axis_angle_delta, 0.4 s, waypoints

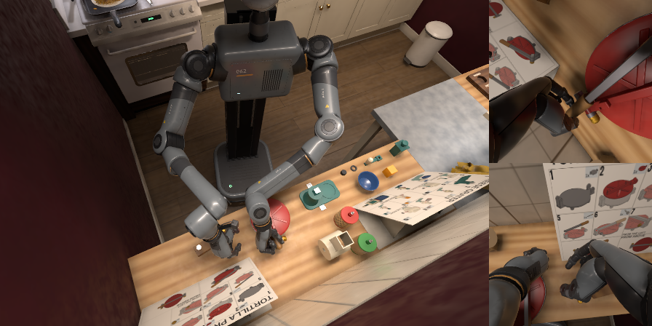R 641 -158 152, -37 51 -77, 86 -14 -50, 18, tips 17 22 123, 26 70 125, 6 44 75, -13 40 67. L 670 -3 62, 32 75 -58, -53 65 54, 6, tips 16 -30 123, 25 -63 125, 6 -44 66, -13 -41 58. Base. Camera 805 -192 1070, -44 11 -89, 16 99 4

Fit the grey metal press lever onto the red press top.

right position: 0.0 0.1 0.0; rotation: -0.96 -0.26 0.09 0.1; gripper: 1.9; thumb: 0.0 0.0 0.0; index: 0.0 0.0 0.0; middle: 0.0 0.0 0.0; ring: 0.0 0.0 -0.1
left position: 0.1 -0.5 0.4; rotation: -0.88 -0.33 -0.35 12.9; gripper: 0.0; thumb: 0.3 -1.5 -0.4; index: -0.1 1.6 -0.6; middle: 0.0 -0.1 -0.3; ring: 0.0 -0.2 -0.2
base: 0.0 0.0 0.0
